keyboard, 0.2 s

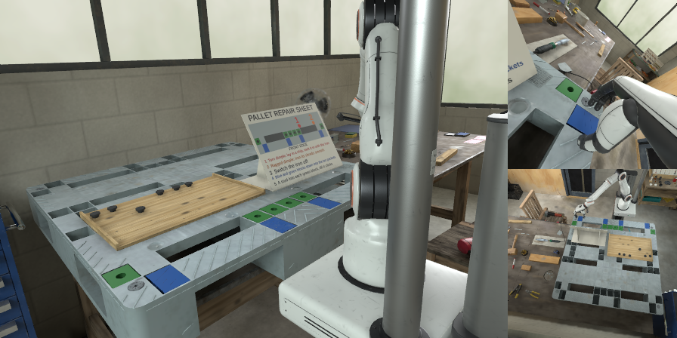R 452 380 1232, 1 100 0, 74 -1 68, 76, tips 21 15 177, 34 113 178, 9 112 178, -14 57 93, -31 56 82. Base. Camera 1396, -2 28 96, 100 6 0

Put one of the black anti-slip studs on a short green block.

> a22 r27 s13 q1 x22 thumb 0 10 0 index 0 -10 0 middle 0 -10 0
